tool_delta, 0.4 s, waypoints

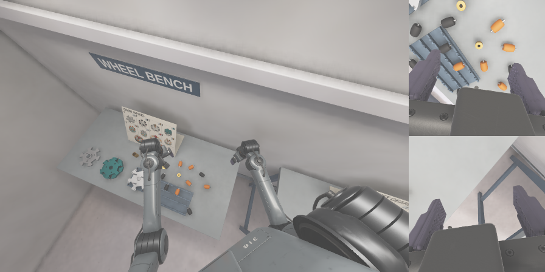R 217 826 225, 0 100 0, 88 0 47, 94. L -235 770 208, 0 100 0, 87 0 50, 94. Base. Camera 1897, 0 91 42, 100 0 0

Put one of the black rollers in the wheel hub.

R500500500500500500500 L500500500500500500500 B510513416
